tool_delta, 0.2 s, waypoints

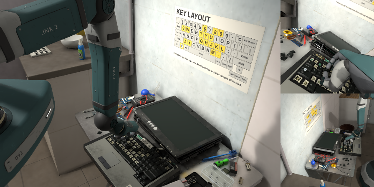R -58 647 720, -15 96 22, 83 0 56, 4, tips 18 32 107, 18 58 108, 6 43 70. Base. Camera 695, 0 51 86, 100 0 0

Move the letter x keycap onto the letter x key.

R500475511499500497498t500501499i500498499m500500501 B500500500
